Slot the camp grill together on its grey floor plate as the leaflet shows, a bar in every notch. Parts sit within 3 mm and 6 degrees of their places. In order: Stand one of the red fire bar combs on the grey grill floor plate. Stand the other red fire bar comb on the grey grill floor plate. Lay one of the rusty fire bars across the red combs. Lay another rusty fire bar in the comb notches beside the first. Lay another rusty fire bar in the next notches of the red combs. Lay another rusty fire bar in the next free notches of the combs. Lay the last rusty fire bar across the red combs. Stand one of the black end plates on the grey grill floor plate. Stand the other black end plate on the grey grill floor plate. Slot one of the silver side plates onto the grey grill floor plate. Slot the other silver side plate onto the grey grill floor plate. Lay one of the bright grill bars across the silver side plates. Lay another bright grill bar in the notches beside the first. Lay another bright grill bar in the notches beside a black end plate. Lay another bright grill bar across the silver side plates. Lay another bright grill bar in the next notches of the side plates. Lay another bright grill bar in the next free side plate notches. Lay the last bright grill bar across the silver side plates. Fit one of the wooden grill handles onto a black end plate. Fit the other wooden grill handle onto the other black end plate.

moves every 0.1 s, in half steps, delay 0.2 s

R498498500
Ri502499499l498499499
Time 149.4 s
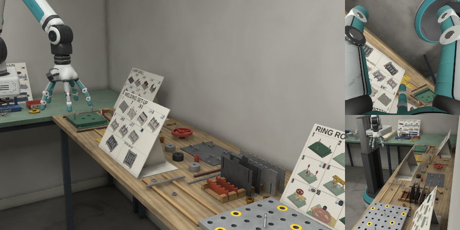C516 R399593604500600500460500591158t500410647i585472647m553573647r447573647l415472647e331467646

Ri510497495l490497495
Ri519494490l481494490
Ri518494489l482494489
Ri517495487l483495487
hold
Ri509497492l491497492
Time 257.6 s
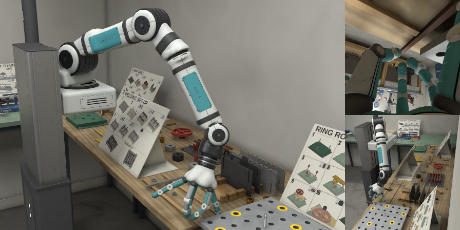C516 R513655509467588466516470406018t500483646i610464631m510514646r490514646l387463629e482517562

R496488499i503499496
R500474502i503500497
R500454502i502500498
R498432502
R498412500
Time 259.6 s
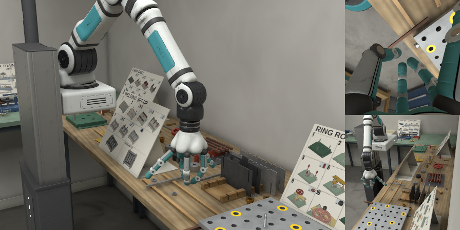C516 R513626510500600500549500413018t500483646i610464632m510514646r490514646l387463629e461491560

hold
hold
R495514495
R492532487500498500500
R492552481
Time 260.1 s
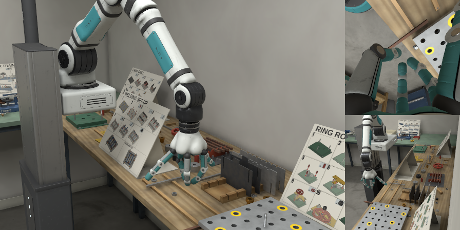C516 R513627510500600500549500413018t500483646i610464632m510514646r490514646l387463629e461492559

R491566477500498500500
R491578479
R492584483498498500500
R495584491
R498578496
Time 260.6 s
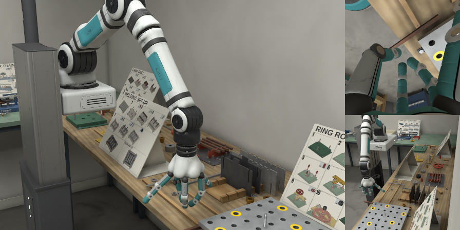C516 R511649504500600500551500414018t500483646i610464632m510514646r490514646l387463629e466505551

R498564502
R498550502
R500536502
R498524502
R498512502
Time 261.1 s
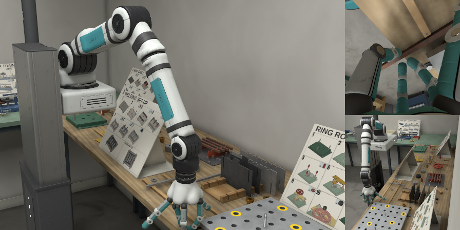C516 R511664503500600500551500414018t500483646i610464632m510514646r490514646l387463629e470518546

hold
Rt500502501i503499497m499498501r502498500
Rt500503501m498497501r503496500
Rt500504500
Rt500505500m497496500r501500500
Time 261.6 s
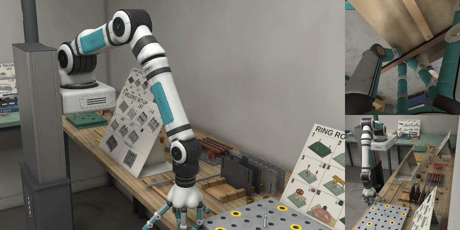C516 R511664503500600500551500414015t500485647i610464631m509512647r491512647l387463629e470519546

R496504502t500505500m497496500
Rt500504498i502499498m498497498r504496497l501500501
Rt500512492i499500500m493491493r508489493l505502504
Rt500519486i496501503m489485487r511484489l506502505
Rt500520485i494502505m489484487r511484488l506502505
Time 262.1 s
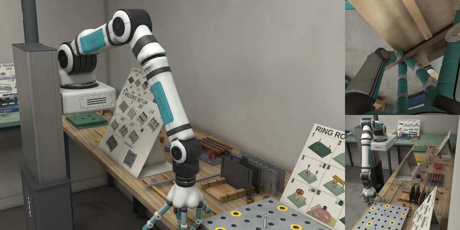C516 R511664503500600500551500414008t500489646i610464632m507510646r493510646l389464630e470519546

Rt500520486i495502504r510485489l506502505
Ri497501502l506502505
Ri499501501l506502504
Rl506502504
R498498502i501500499l507502504
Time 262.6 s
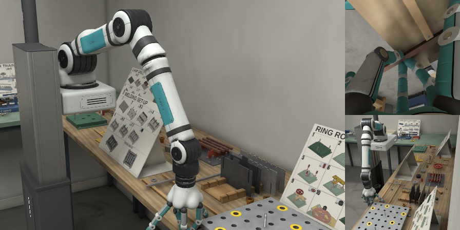C516 R511665503500600500551500414006t500489645i599468641m506509645r494509645l398467638e470519546

R498494502l507502504
R498486502m490484488l507502504
R498478500i497501502l506502503
R498466500
R498448502
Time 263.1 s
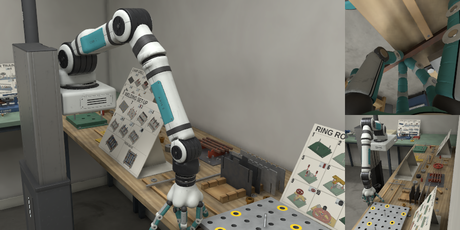C516 R511662503500600500551500414006t500489645i599468641m506509646r494509645l408470644e469517547

R500424502
R501404504
R504400518502494500500
R513406541502488500500m491483488l501500501
R522426566500480500500
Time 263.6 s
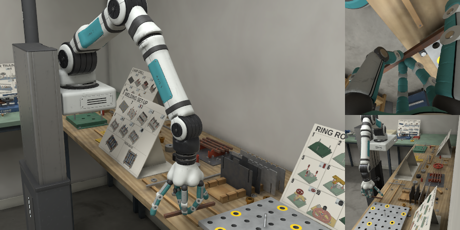C516 R511642505500600500552500415006t500489645i596469642m507509646r494509645l410471644e465502553

R531452587500474500500
R535476598500470500500
R537492602500468500500
R537498602502468500500
R535498602502468500500
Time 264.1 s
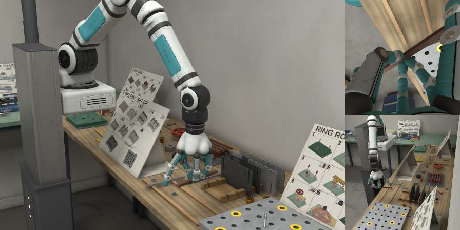C516 R520631527500600499572499430006t500489645i596469642m507509646r494510645l411471645e466491567

R535496602500468500500r508485490
R533498605500468500500
R529498603502468500500
R527498603502468500500
R524498606502468500500
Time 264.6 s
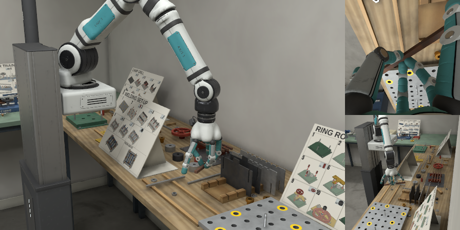C516 R530631555500600500589500455006t500489645i596469642m507509646r494509645l411471645e472489581

R522496606502468500500
R520496606500468498500
R516496607500468498500
R510498608502468500500
R506498608502468500500t501520486m491482487
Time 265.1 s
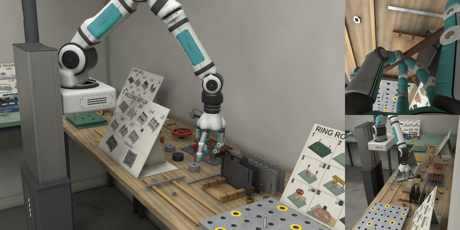C516 R537631584500600499599500484006t500489645i596469642m507509646r494509645l411471645e475488595

R503498606502468500500
R501496607502468500500
R499498607502468500500
R497498607500468500500t501520486r507485490
R495498607500468500500t501520486
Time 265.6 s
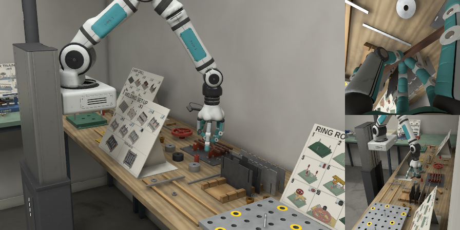C516 R539631614500600500599500515006t500489645i596469642m507509646r494509645l411471645e476488610

R495496607502468500500t501520486
R495498607502468500500t501520486
R495500607502468500500t501520486m492482487
R496514599502472500500t501520486
R496536583502476500500t501520486
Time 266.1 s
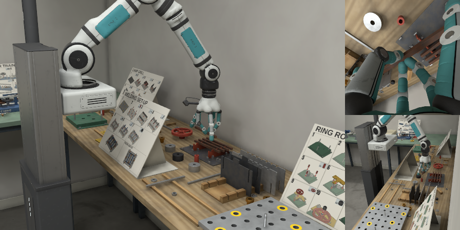C516 R538631644500600499590500544006t500489645i596469642m507509646r494509645l411471645e476490625

R497560557502482500500t501520486
R497574527502490500500t502520486
R499572506t502520486
R498556498t502520486r507485491
R500532498t502520486
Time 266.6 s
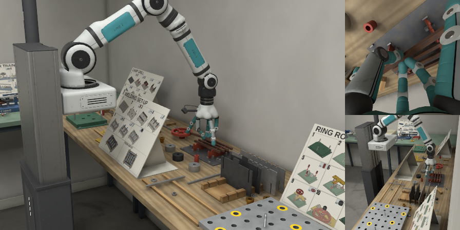C516 R538649658500600500583500556006t500489645i596469642m507509646r494509645l411471645e482502634

R498512498t502520486r506485491
Rt502520486
Rt502520486
Rt502520486
Rt502520486
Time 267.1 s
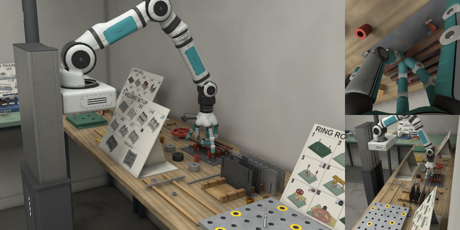C516 R538652658500600500583500556006t500489645i596469642m507509646r494509646l411471645e484506635

R499498496t502520486m491482487
R501498496t502520486
Rt502520486
Rt502520486
Rt502520486
Rt502520486
Rt502520486
R499500496502502502500t502520486
R500504498504502503500t502520486r505485491
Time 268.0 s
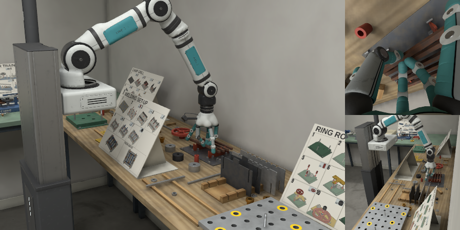C516 R538652657500600500583500555006t500489645i596469642m507509646r494509646l411471645e484506635

R502508498504502503500t502520486
R500508498t502520486
R498510496502502502500t502520486
R498510498t502520486
Rt502520486
